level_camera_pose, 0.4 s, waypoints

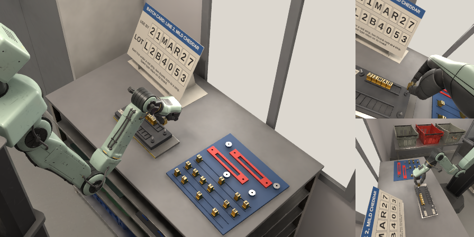R -56 1345 1247, -10 99 13, 81 1 58, 1, tips 19 42 149, 22 70 150, 8 54 76, -13 52 67. Camera 2249, 0 73 68, 100 0 0
R486836562490599513581501558001t500500500i500500500m500500500r500500500

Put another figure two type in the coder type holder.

R479841570488598514581502558000t502511497i502489497m500499501r500499501
